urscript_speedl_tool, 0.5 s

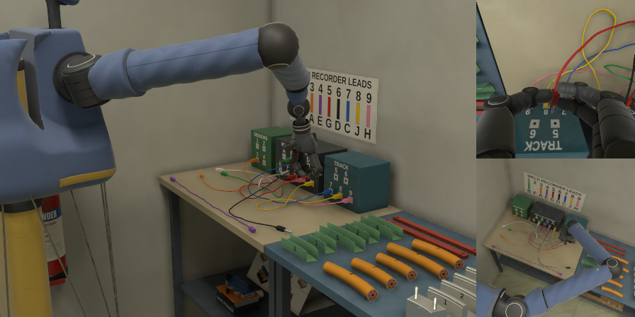R 239 613 1999, 16 98 14, -47 -5 88, 5, tips 0 -15 159, 15 11 159, -15 14 160. Base. Camera 739, 0 26 97, 100 2 0

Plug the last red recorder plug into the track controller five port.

speedl(in_tool([-0.096, 0.005, 0.061, -0.02, 0.00, -0.12]), a=5)
rq_move(255)
set_thumb([0.000, 0.000, 0.000])
set_index([0.000, 0.000, 0.000])
set_middle([0.000, 0.000, 0.000])
set_base([0.000, 0.000, 0.000])
